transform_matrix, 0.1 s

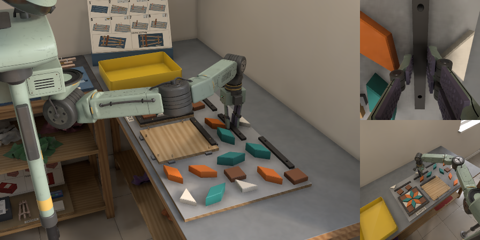R 837 20 33, 0 0 -100, 100 1 0, 18. Base. Camera 128 -1296 886, 31 81 -49, 93 -36 -1
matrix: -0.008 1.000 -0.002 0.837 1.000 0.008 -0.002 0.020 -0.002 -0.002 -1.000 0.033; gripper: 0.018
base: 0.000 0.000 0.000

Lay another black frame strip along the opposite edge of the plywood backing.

matrix: -0.007 1.000 -0.002 0.837 1.000 0.007 -0.002 0.020 -0.002 -0.002 -1.000 0.038; gripper: 0.009
